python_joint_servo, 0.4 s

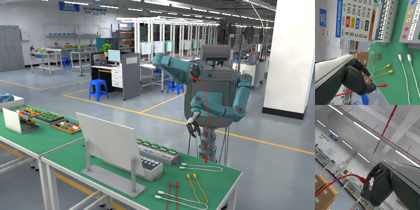R joints 127 22 -102 114 26 -86 100, 559 -42 569, 82 -1 -58, 58 1 82, 0, tips 17 35 106, 19 57 108, 6 45 63. L joints 58 -1 -65 90 2 -97 21, 525 -12 220, 29 50 -82, -86 50 0, 14, tips 15 -26 124, 15 -67 126, 6 -43 74. Torso joints 382. Base. Camera 1948 218 832, -91 -31 -28, -33 95 1
right.servo_j([2.218, 0.392, -1.781, 1.988, 0.453, -1.502, 1.744])
right.gripper.move(0.000)
right.move_thumb(0.017, 0.035, 0.106)
right.move_index(0.019, 0.057, 0.108)
right.move_middle(0.006, 0.045, 0.063)
left.servo_j([1.009, -0.020, -1.142, 1.563, 0.029, -1.701, 0.363])
left.gripper.move(0.014)
left.move_thumb(0.015, -0.026, 0.124)
left.move_index(0.015, -0.067, 0.126)
left.move_middle(0.006, -0.043, 0.074)
torso.move(0.382)
base.move(0.000, 0.000, 0.000)

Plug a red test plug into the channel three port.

right.move_thumb(0.020, 0.053, 0.094)
right.move_index(0.022, 0.040, 0.096)
left.servo_j([1.070, -0.053, -1.289, 1.483, 0.094, -1.662, 0.509])
left.gripper.move(0.015)
left.move_index(0.015, -0.068, 0.126)
left.move_middle(0.006, -0.043, 0.075)
